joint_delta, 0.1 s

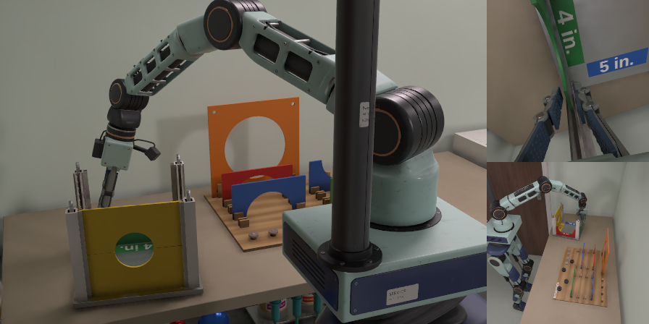R joints -28 64 5 61 12 45 120, 597 405 103, 4 29 -96, -99 14 0, 22. Torso joints 438. Base. Camera -798 524 696, 90 -30 -33, -32 -95 -2

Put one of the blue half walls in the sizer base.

R501470497508501521503500 B500500500
